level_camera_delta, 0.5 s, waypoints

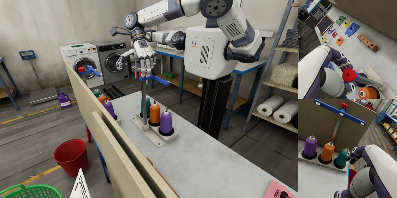R -156 297 932, -8 94 -32, -90 -21 -39, 73, tips 15 3 124, 24 91 126, 6 91 125, -10 40 66, -22 39 59. L -35 219 616, 0 100 0, -39 0 92, 25, tips 15 -26 124, 23 -66 125, 6 -66 125, -10 -40 64, -21 -39 58. Camera 535, -2 49 87, 100 4 0

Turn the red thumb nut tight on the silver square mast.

R500500500t500500500i500500500m500500500r500500500l501500499 L494500496500521500484t502482495i499510497m499510497r500500495l501500497
